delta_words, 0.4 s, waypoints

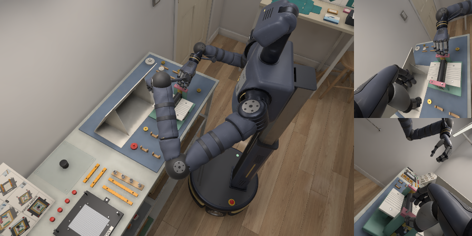R 90 1036 952, -21 89 -39, -41 -45 -79, 34, tips 15 22 124, 21 71 125, 4 71 125, -12 72 121, -27 73 110. L -47 852 727, 0 100 0, 27 0 -96, 34, tips 15 -23 125, 21 -72 125, 4 -71 126, -12 -72 122, -27 -74 109. Base. Camera 1194, 3 82 57, 100 -4 0

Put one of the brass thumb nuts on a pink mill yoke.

R up 10 tipaway 0 open 1t500500500i500501500m500500500r500500500l500500500 L open 1t500500500m500499500r500500500l500500500
